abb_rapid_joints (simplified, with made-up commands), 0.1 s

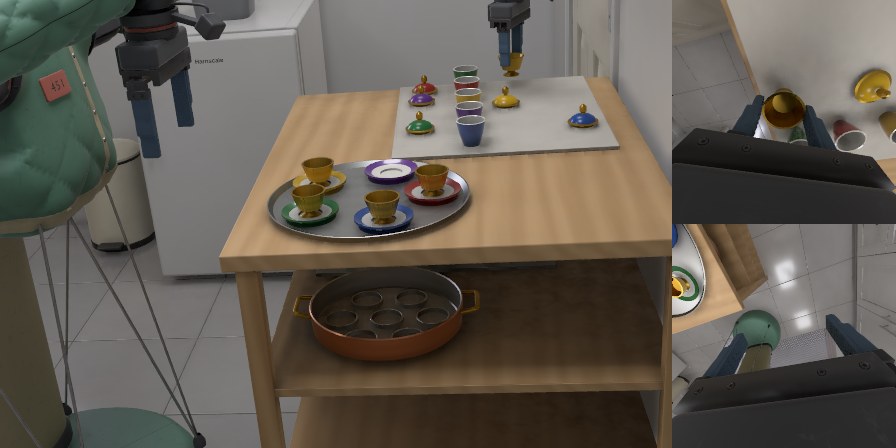R joints 106 82 -82 130 -73 107 -130, 513 -430 243, 0 0 -100, 0 -100 0, 110. L joints 108 53 -117 74 104 -80 -3, 900 541 71, 0 0 -100, -35 -94 0, 54. Torso joints 577. Base. Camera 973 -1500 594, -22 89 -40, 98 19 -9
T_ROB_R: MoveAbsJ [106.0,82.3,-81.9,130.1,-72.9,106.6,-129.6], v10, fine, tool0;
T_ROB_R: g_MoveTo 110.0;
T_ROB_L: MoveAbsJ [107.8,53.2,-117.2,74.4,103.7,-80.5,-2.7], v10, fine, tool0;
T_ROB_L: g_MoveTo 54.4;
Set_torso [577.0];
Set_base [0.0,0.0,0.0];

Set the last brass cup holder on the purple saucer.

T_ROB_L: MoveAbsJ [110.7,53.0,-117.5,78.2,104.3,-82.0,1.0], v300, fine, tool0;
T_ROB_L: g_MoveTo 44.5;
